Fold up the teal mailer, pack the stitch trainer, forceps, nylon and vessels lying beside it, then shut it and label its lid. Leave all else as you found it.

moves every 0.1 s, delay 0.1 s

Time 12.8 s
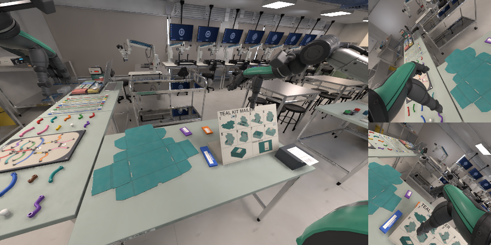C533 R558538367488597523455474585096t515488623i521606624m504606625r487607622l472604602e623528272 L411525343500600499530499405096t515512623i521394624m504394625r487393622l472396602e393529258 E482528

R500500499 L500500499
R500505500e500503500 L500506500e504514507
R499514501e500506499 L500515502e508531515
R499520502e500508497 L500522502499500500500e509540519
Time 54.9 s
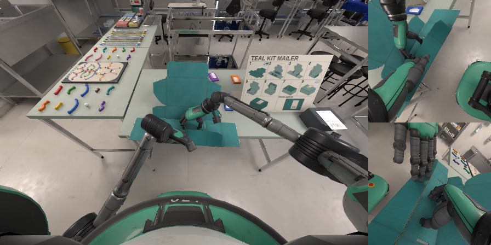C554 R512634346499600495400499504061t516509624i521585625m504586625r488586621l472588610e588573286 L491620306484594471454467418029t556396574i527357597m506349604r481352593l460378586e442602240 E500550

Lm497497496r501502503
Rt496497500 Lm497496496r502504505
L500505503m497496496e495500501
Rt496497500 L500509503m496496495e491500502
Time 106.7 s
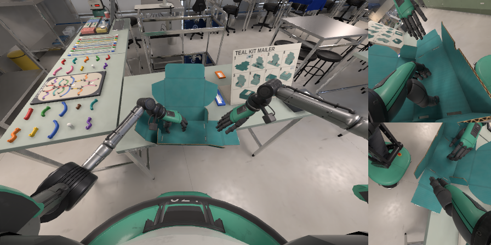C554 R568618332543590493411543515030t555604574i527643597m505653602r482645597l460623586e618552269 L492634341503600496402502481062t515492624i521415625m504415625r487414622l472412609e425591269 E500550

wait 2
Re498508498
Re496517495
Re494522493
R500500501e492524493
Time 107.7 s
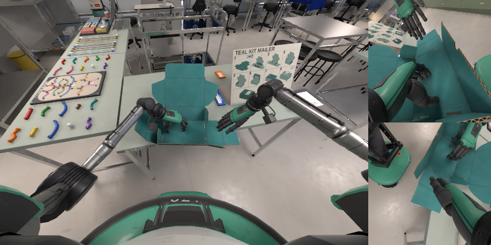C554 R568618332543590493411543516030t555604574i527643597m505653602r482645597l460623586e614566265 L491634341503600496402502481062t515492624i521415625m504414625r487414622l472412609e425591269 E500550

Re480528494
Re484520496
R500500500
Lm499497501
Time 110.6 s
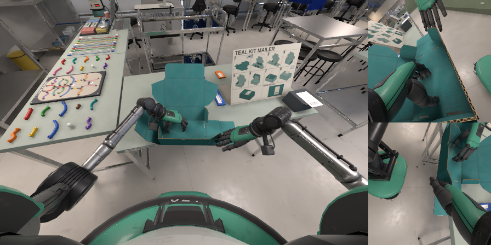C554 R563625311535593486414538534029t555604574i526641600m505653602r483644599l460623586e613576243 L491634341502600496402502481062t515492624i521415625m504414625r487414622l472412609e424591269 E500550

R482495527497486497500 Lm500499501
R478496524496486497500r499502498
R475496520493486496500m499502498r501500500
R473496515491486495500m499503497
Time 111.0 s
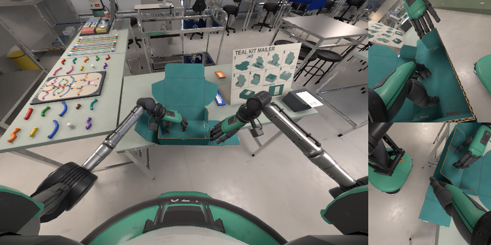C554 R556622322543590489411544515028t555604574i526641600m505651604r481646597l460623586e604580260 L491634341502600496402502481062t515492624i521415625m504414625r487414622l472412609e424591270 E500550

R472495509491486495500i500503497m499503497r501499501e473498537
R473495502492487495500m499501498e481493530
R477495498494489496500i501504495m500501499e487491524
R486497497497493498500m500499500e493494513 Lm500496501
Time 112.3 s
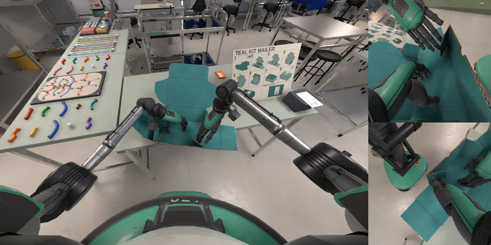C554 R543620326555583489416553485030t555604574i527644595m504653602r482645598l460623586e592578278 L491634341503600496402502481062t515492624i521415625m504415625r487414622l472412609e425591269 E500550

Lm500494501
R502500500500501500500i501501500
R510502501503505502500i501500500e513495494
R519504501506510504500e524494485
R527505498508513506500
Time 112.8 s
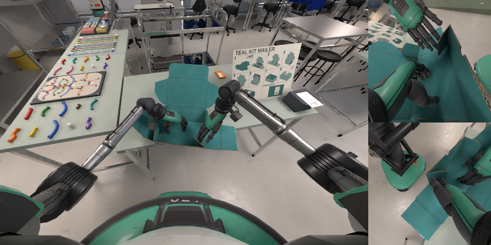C554 R545620326553584488415552490030t555604574i527644595m504653602r482645598l460623586e594578277 L492634341503600495402502481062t515492624i521415625m504415625r487414622l472412609e425591269 E500550

R530504495509514506500i500500501
R535501499509513504500i499500502
R539497505508510501500i499499502 Lm500494501
R536494515505506499500
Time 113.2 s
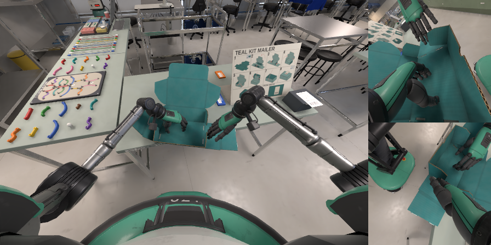C554 R558621326544589490412545513030t555604574i527645596m504653602r482645598l460623586e607575265 L491634341503600496402502481062t515492624i521415625m504415625r487414622l472412609e424591270 E500550

R529492521501501497500
R516494516
R506497507
hold
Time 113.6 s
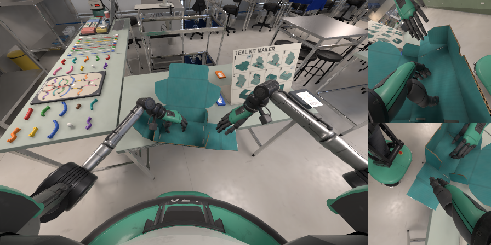C554 R568619331546588491413547516029t555604574i527643597m504653602r482645598l460623586e610571264 L491634340503600495402502481062t515492624i521415625m504414625r487414622l472412609e424591269 E500550

Lm499495501
R499501498500501500500
R494503489501504501500
R489504478501508502500
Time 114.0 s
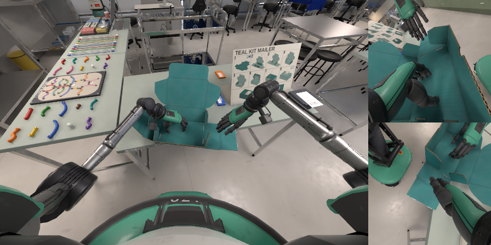C554 R567619331546588490413547517029t555604574i527643597m504653602r482645598l460623586e610571264 L491634340503600496402502481063t515492624i521415625m504413625r487414622l472412609e424591269 E500550

R487505471501509503500 Lm500496501
R487506469501510504500 Lm500497501
R486506469501510504500
R485506471500510503500
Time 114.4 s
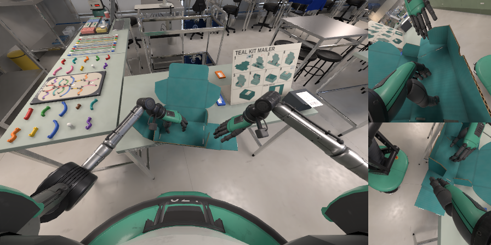C554 R562621319540590487414543530029t555604574i527643597m504653602r482645598l460623586e614571256 L491634341503600496402502481063t515492624i521415625m504413625r487414622l472412609e424591269 E500550

R484505478499507502500
R483504488499502501500
R482501504497495499500 Lm500498501
R482498517495489498500
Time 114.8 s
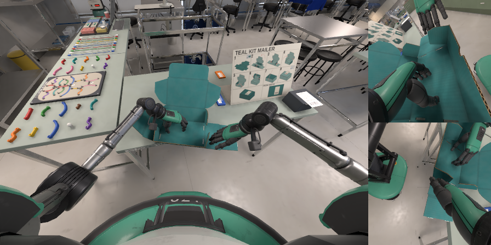C554 R555623311537591483416541535029t555604574i527643597m504653602r482645598l460623586e615571251 L491634341503600496402502481063t515492624i521415625m504413625r487414622l472412609e424591270 E500550

R480496523493486497500
R479496522492485496500m501499501
R476495516492486496500m501501500 Lm500498501
R475494509491487496500i500501499m500501500
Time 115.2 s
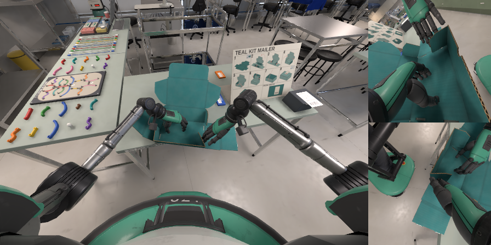C554 R547622320546587482413548513029t555604574i526642598m504652602r482645598l460623586e604577265 L491634340503600496402502481062t515492624i521415625m504414626r487414622l472412609e424591269 E500550

R476494502493488497500
R480495498495490497500e483499519 Lm500498500
R488498498497494498500i502502498e492497511
R496499499 Lm500499500
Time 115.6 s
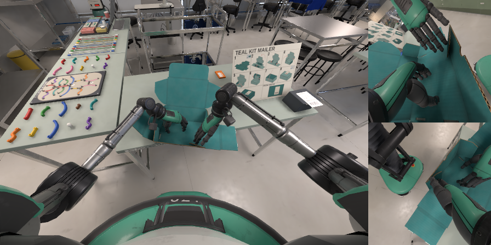C554 R539619320553583482415553495029t555604574i526642598m504654602r482645598l460623586e594578276 L492634340503600496402502481063t515492624i521415625m504414625r487414622l472412609e425591269 E500550

Ri502502498
hold
hold
Ri502501499 Lm500500501
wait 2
Ri501499500
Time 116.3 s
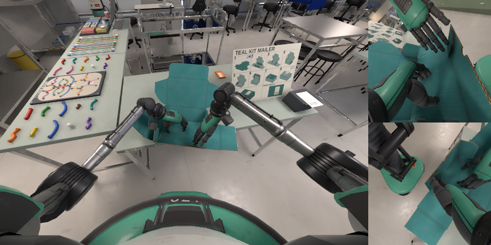C554 R538619320553583482415553495031t555604574i527645596m504654602r482645598l460623586e593578277 L492634341503600495402502481063t515492624i521415625m504414625r487414622l472412609e425591269 E500550

Ri501499501
Ri501499500
R502500500501501500500
R510502501503505502500e514495493 Lm500500501
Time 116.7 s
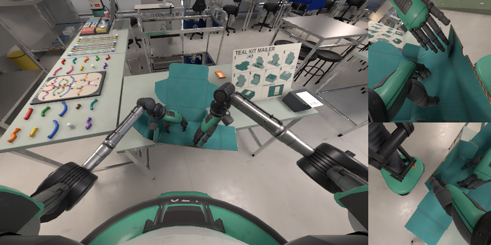C554 R538619320553583482415553495030t555604574i527644596m504654602r482645598l460623586e594578277 L492634341503600496402502481063t515492624i521415625m504414625r487414622l472412609e425591269 E500550

R520504500506510504500i501499501e525493483
R527506496509513505500e533492472 Lm500501501
R531505492510514504500
R537501495510513502500i500499501
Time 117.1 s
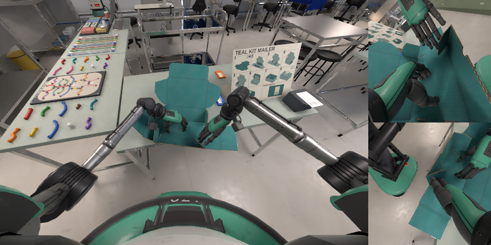C554 R546621320546587483413548512030t555604574i528643597m504654602r482645598l460623586e602575270 L492634340503600496402502481062t515492624i521415625m504414626r487414622l472412609e424591269 E500550

R541497502508510500500i499500500
R539494511504505499500 L499502499m501500500
R533492517501501498500i499501500
R520494514500500498500
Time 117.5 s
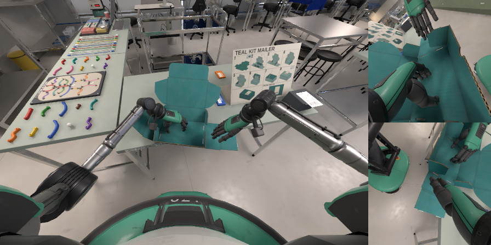C554 R562620321543589486415545527030t555604574i527643597m504654602r482645598l460623586e614569260 L492634341503600496402502481063t515492624i521415625m504414626r487414622l472412609e424591270 E500550

hold
hold
hold
Lm500501501
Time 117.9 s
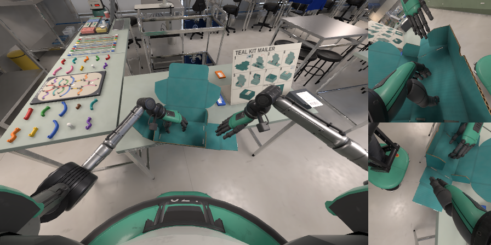C554 R565619324544588486416547527030t555604574i527644597m504654602r482645598l460623586e615567260 L492634341503600496402502481063t515492624i521415625m504414625r487414622l472412609e425591269 E500550

hold
Re494510498
Re488520495
R500500500e484525493
R501500500500500499500e482525493
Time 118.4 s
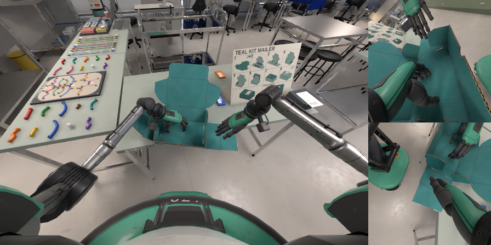C554 R565619324544589486416546527030t555604574i527644597m504654602r482645598l460623586e613571259 L492634340503600496402502481062t515492624i521415625m504414626r487414622l472412609e424591269 E500550

Re482521495
R500500500 Lm500501500
hold
hold
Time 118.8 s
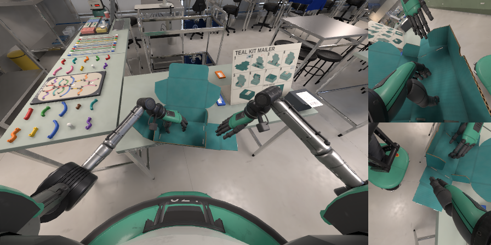C554 R565619324545588486416547527030t555604574i527644597m504654602r482645598l460623586e607579257 L492634341503600496402502481062t515492624i521415625m504414626r487414622l472412609e425591269 E500550

R498504484501501504500
R496507468503502508500
R494509456504503510500e518493449
R494509453504504511500e517489444
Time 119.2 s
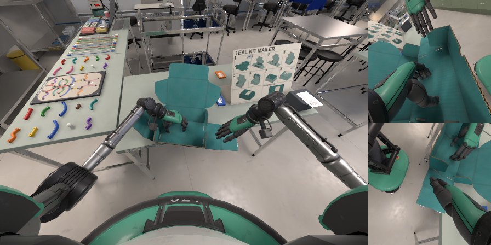C554 R564621318540591487414542529030t555604574i527644597m504654602r482645598l460623586e610578249 L492634340503600495402502481062t515492624i521415625m504414625r487414622l472412609e425591269 E500550

R494511452504504512500e514484440
R493512453504504512500e508483439
R487513457504504513500 Lm501502500
R480514463505504514500
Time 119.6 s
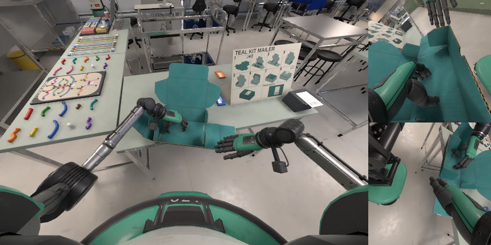C554 R561625299523597491410525536030t555604574i527644597m504654602r482645598l460623586e615572225 L492634340503600495402502481063t515492624i521415625m504414625r487414622l472412609e424591269 E500550

R472515475506505515500
R465516485506505514500
R462516493505504512500
R464515497504503509500 Lm500501501
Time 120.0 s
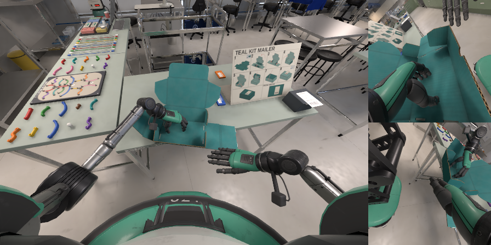C554 R549631288502600499410503544030t555604574i527644597m504654602r482645598l460623586e609572207 L492634340502600495402502481062t515492624i521415625m504415625r487414622l472412609e424591270 E500550

R466513502503501506500e480519498
R467512505502500504500e479522504
R467512508
R469512508501500502500
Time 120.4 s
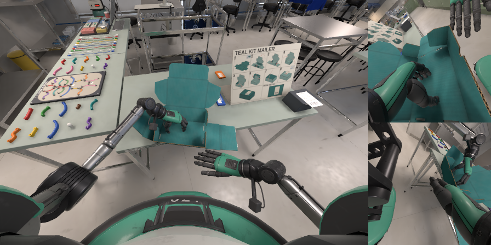C554 R534637288493600503411492546030t555604574i527644597m504654602r482645598l460623586e601580206 L492634341502600496402502481062t515492624i521415625m504415625r487414622l472412609e424591270 E500550

R475506508
R484501508
R493496508
R498493508
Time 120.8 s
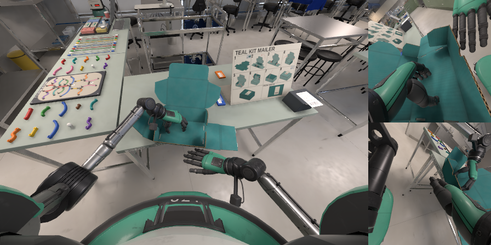C554 R524640292491600504411490545030t555604574i527644597m504654602r482645598l460623586e594587210 L492634340503600496402502481062t515492624i521415625m504415625r487414622l472412609e425591269 E500550

R500491508
R501491508
R502491507
R501491508
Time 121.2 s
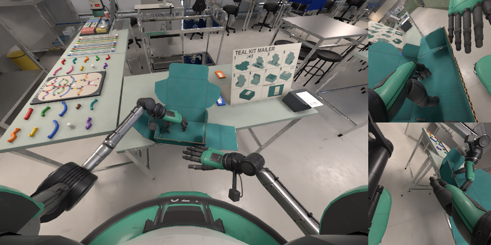C554 R524637295491600504411490545030t555604574i527644597m504654602r482645598l461622586e594588213 L492634340503600496402502481062t515492624i521415625m504415625r487414622l472412609e425591269 E500550

R501491508l499501498 Lm500500501
R501492507l498501498
R501495505 Lm500499500
R501498501
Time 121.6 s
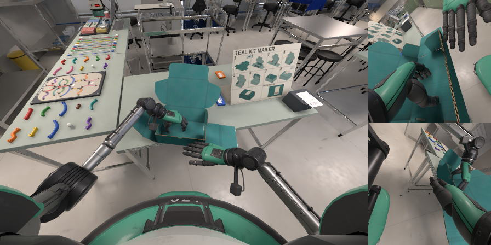C554 R524633298491600504411490545030t555604574i527644597m504654602r482645598l462621587e594589215 L492634340503600496402502481062t515492624i521415625m504415626r487414622l472412609e425591269 E500550

R506501492l497502496e502494488
R514503482500501500500l498502495e508486477
R526504478500505500500e514476468 Lm500501500
R537504479500509500500l500502497e515470464
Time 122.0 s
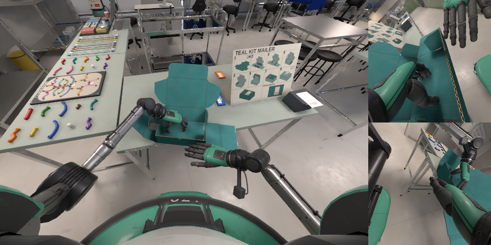C554 R527633295491599505412490546030t555604574i527644597m504654602r482645598l459621588e596587211 L492634340503600495402502481063t515492624i521415625m504414625r487414622l472412609e425591269 E500550

R544504482500512500500e512466462 Lm500501501
R546504484500513500500l500502497e507465464
R543503486500513499500
R536503488500511499500
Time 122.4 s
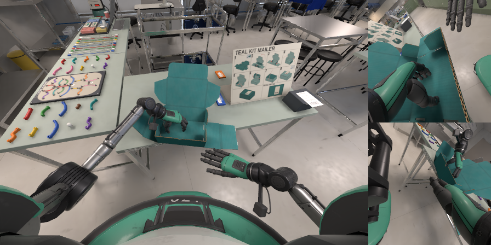C554 R544635287491599506420489559030t555604574i527644597m504654602r482645598l460621588e601573196 L492634340502600495402502481063t515492624i521415625m504414625r487414622l472412609e424591269 E500550

R521503493
R508501498499502499500
Lm501501500
hold
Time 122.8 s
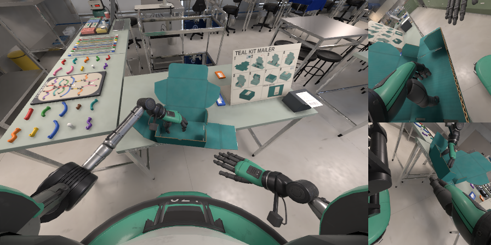C554 R554636284492599507426490567030t555604574i527644597m504654602r482645598l460621588e601566190 L492634341503600496402502481063t515492624i521415625m504414625r487414622l472412609e425591270 E500550

R500500500500500500500
hold
L499504499
L499507499
L499509499
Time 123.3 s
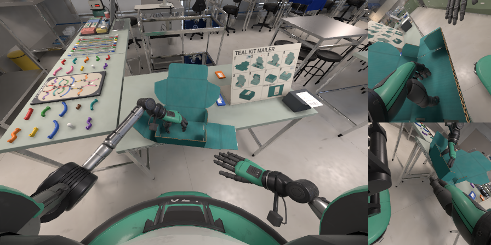C554 R554636284493599507426490567030t555604574i527644597m504654602r482645598l460621587e601566190 L492634341503600496402502481063t515492624i521415625m504414625r487414622l472412609e425591270 E500550

hold
Lm500500501
hold
Lt500498501
R502501501500504500500l500502497 Lm500500502
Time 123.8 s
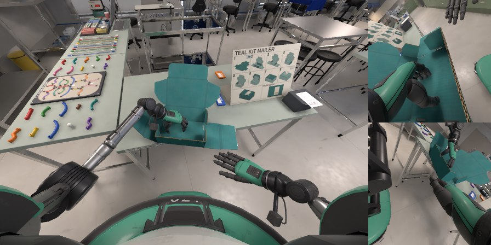C554 R554636284493599507426490567030t555604574i527644597m504654602r482645598l460621587e601566190 L492634341502600496402501481063t515493624i521415625m504415625r487414622l472412609e425591270 E500550

R507504502500510500500
R512506503500515500500 Lm500499502
R515508504500518500500 Lt499497500
R514513503501519501500
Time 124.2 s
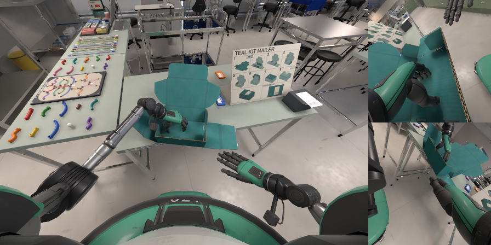C554 R557638285493599508438490577030t555604574i527644597m504654602r482645598l460621588e596567187 L492634341502600496402502481063t515493625i521415625m504415625r487414622l472412609e425591270 E500550

R512521502502519501500 Lm499498501
R507527500503516501500
R502531501504512501500 Lt499497500
R501526508504507501500e485514503
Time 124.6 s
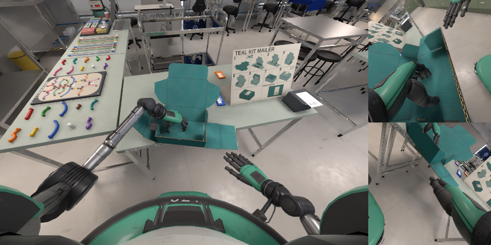C554 R561647285494599512459486590030t555604574i527644597m504654602r482645598l460621588e584570182 L492634341502600496402502481063t515492625i521415625m504415625r487414622l472412609e425591270 E500550

R502514520
R503503528501501500500
R503499530 Lt500497500
R503493525500499500500
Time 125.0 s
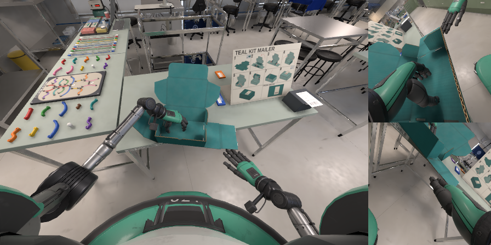C554 R562652293493599516463483591030t555604574i527644597m504654602r483645598l460621588e580577185 L492634341502600496402502481063t515493625i521415625m504415625r487414622l472412609e425591270 E500550

R503482517501498501500
R505474512502494501500
R507472511502488501500m500501499 Lt500496500
R507476514502484502500e544487519 Lm500498502
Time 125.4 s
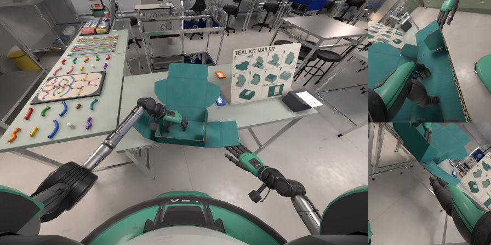C554 R564644300492598517458481589030t555604574i527643598m504653603r483645598l460621587e585579190 L492634341502600496402502481063t515492624i521415625m504414625r487414622l472412609e425591270 E500550

R506481518504482503500i499500500e542489526
R505486522505482505500m500501499e535493530
R504490524505482506500e526500532
R503492526506483507500i500500499 Lm500498501
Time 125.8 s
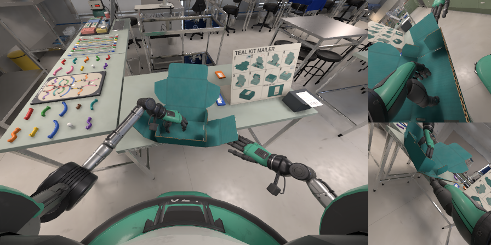C554 R566637307483597519438474574030t555604574i526641600m504655601r483645598l460621587e602575200 L492634341503600496402502481063t515492624i521415625m504415625r487414622l472412609e425591270 E500550

R501494525507483508500i501502498
R498493524507484509500i501502497m501500500
R494494522507485509500i501502497 Lt499496500
R489494520507486510500i500498501
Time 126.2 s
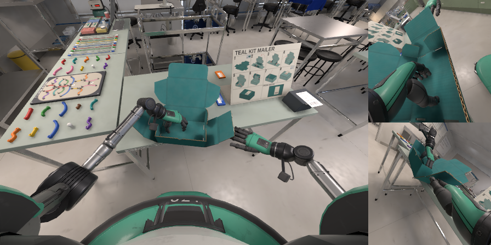C554 R565634317467592523426460554030t555604574i527643598m505654602r483645598l460622587e605579213 L492634341503600496402502481063t515492624i521415625m504415625r487414622l472412609e425591270 E500550

R483495517507487512500m500500499 Lm500498501
R476494515507488513500i500499500
R472493513506490513500i500504495m500502496
R472488511505493510500m500502497
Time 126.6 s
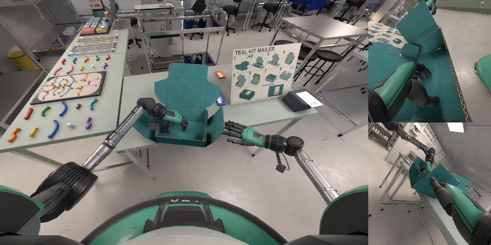C554 R557631323448582524426443535026t555604574i526638603m504652603r483645598l460622587e601587224 L492634341502600496402502481063t515492624i521415625m504414625r487414622l472412609e425591270 E500550

R476481509503496507500m500501498 Lt499496500
R481476507501498504500m500499500 Lm499498502
R484474506501499502500
R483476506500499500500m500500499 Lt499496500
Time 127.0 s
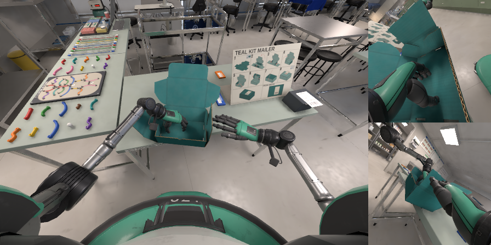C554 R547622326439576524430435528028t555604574i526640601m504652602r483645598l460622587e598590229 L492634341502600496402502481062t515492624i521415625m504414625r487414622l472412609e425591270 E500550

R479480506499498497500m500501499
R479486506497496493500
R482490506496494488500i501503495m500499502
R486495507495492485500i501504495m500499503
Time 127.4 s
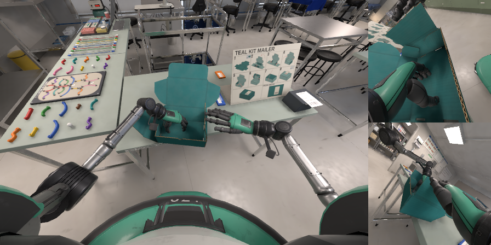C554 R539615328444580520424440526028t555604574i526640601m504653601r483645598l460622587e600589233 L492634341503600496402502481062t515492624i521415625m504414625r487414622l472412609e425591270 E500550

R488499507495492484500i501504494
R487505506495494483500i501503495m500501500l500502497
R484510505495496481500i501499500 Lm500497502
R484512504495498481500i501501497
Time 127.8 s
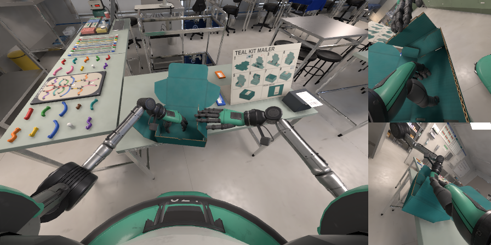C554 R534616330463592509410461522030t555604574i526644596m504653603r483645598l460622587e604585244 L492634341503600496402502481063t515492624i521415625m504414625r487414622l472412609e425591270 E500550

R487511503496499483500i501500497 Lt500495501
R492508502497500488500
R497505501i500499499l499502497
R500502501499500498500i500498500 Lt499496500m500498501
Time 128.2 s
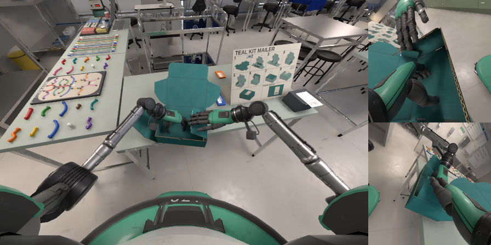C554 R530619330482598504404482522030t555604574i527644594m504653602r483646596l461622587e604583253 L492634341503600496402502481062t515492625i521415625m504414626r487414622l472412609e425591270 E500550

Ri500499499
R500501501i500499500r500498503
R500502501i500500501r500497503
Lm500498501
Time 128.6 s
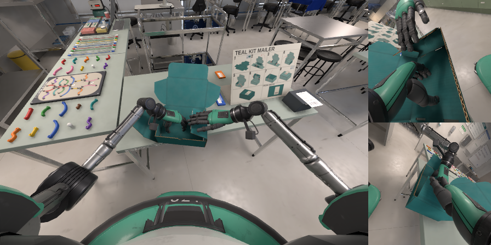C554 R530619330483598504404482522030t555604574i527644593m504653602r482647595l460622587e603583254 L492634341503600496402502481062t515492625i521415625m504414625r487414622l472412609e425591270 E500550

Ri500499502
Ri500497505r500497503
Ri500499503
Rr500497503 Lt499496499
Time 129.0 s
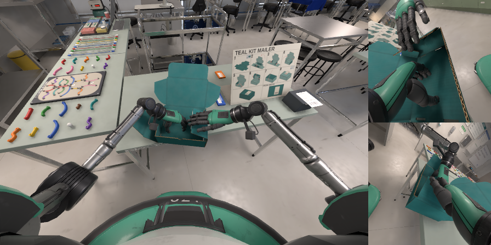C554 R530619330483598504404482522030t555604574i527644595m504653602r482645597l460622587e603583254 L492634341502600496402502481062t515492625i521415625m504414625r487414622l472412609e425591270 E500550

Ri500499502r500497504
R504498501501500503500r500497504
R511492500502500509500i500499502 Lt499496500
R523485497503502512500r500498502
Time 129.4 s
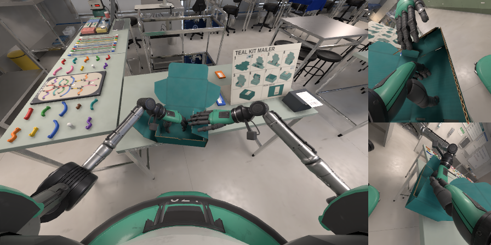C554 R531618330479598505405479522030t555604574i527643597m504653602r482644599l460622587e604583253 L492634341503600496402502481062t515492624i521415625m504414625r487414622l472412609e425591270 E500550

R537480493503504512500
R547479488502506508500
R551480486501507504500i500500499r500502498l500501498
R552483486499507500500i500500499l500499500
